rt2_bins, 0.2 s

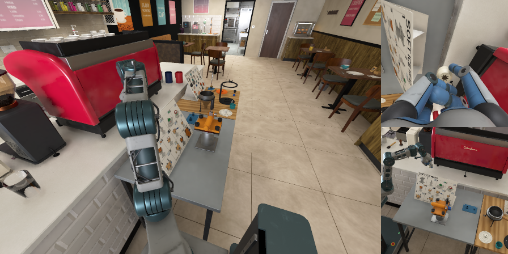R 469 -456 323, 31 -22 -93, 79 -48 38, 0, tips 0 22 127, 27 0 165, 0 -18 95, -25 0 164. Base. Head -71 37. Camera -32 80 729, 26 -76 -60, -94 -33 0

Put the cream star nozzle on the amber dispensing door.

0 98 100 140 124 101 105 255 128 128 128 128 128 128 128 128 128 128 128 128 128 128 128 128 128
